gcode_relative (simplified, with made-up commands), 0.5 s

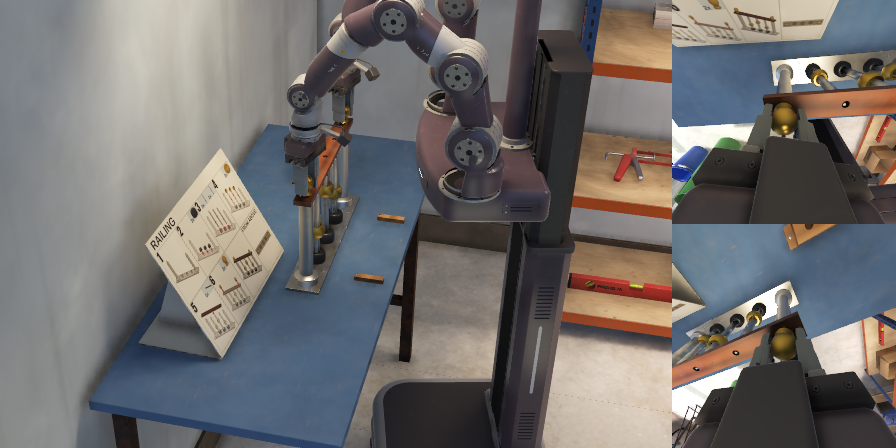R 317 -265 266, 0 0 -100, -48 -88 0, 34. L 404 85 266, 0 0 -100, -49 -87 0, 33. Base. Camera 374 2028 1415, -2 -84 -54, -100 1 1

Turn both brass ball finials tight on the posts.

T1 G91 G1 X-0.2 Y-0.6 Z-0.1 A-0.3 B0.2 C-56.6 S0.1
T2 G91 G1 X0.5 Y1.4 Z-0.2 A0.0 B0.1 C-56.4 S0.3
